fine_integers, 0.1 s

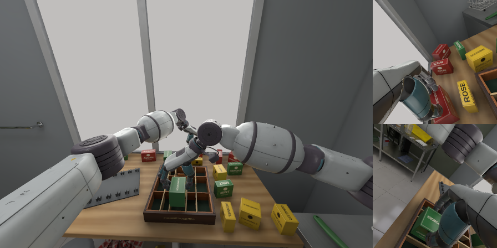R 602 53 1053, 1 0 -100, 0 100 0, 54, tips 22 19 153, 30 94 154, 6 94 154. L 957 -29 1012, 0 0 -100, -29 96 0, 39, tips 21 -28 154, 29 -88 155, 5 -88 154. Base. Head 2 20. Camera 226 4 1444, 94 4 -34, 4 -100 0
60249,5295,105326,-56,31314,66,5414,2165,1922,15305,2989,9356,15450,594,9396,15425,95688,-2932,101190,-4611,31030,-56,3908,2080,-2841,15364,2949,-8773,15479,545,-8804,15427,0,0,0,379,3442

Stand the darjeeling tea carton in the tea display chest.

60149,5296,104339,-50,31303,75,3925,2247,3573,15028,2973,8223,15268,601,8789,15301,95669,-2938,101207,-4609,31029,-56,5838,2182,-1740,15363,2949,-9871,15480,545,-9806,15427,7,-2,-1,379,3442
